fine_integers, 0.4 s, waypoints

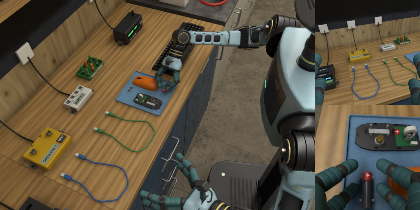R 480 -218 38, 25 62 -75, 95 -29 7, 22, tips 19 -19 131, 19 19 131, -19 19 131, -19 -20 131. L 408 334 318, 84 -51 -18, -53 -84 -9, 112, tips 19 66 131, 19 -66 131, -19 -66 131, -19 66 131. Base. Camera 361 608 960, 12 -61 -78, -99 -14 -4
48007,-21837,3816,-20969,-15942,-8596,2181,1857,-1923,13072,1857,1878,13101,-1857,1930,13109,-1857,-1958,13096,40753,33390,31788,20981,-6977,18020,11170,1857,6612,13103,1857,-6615,13100,-1857,-6615,13101,-1857,6616,13100,0,0,0

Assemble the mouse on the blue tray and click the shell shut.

47963,-21774,3415,-20982,-15938,-8589,1249,1857,-1123,13072,1857,1078,13101,-1857,1130,13109,-1857,-1158,13096,40762,33389,31788,20972,-6981,18033,11170,1857,6612,13103,1857,-6616,13100,-1857,-6616,13100,-1857,6616,13100,7,12,1
